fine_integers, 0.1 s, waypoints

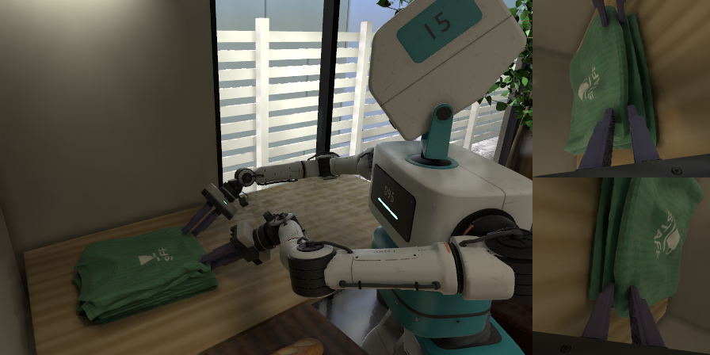R 623 -395 59, 72 31 -62, 56 25 79, 22. L 548 -215 63, 83 -23 -51, -56 -25 -79, 21. Base. Camera 469 679 658, -8 -93 -36, -100 9 0
62302,-39496,5905,13437,20560,9986,2164,54848,-21533,6280,-18154,15845,-12324,2062,0,0,0

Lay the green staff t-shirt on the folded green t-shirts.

60636,-40247,6241,13519,20460,9988,2162,52741,-21616,6160,-18246,16353,-12811,2342,2,1,-1
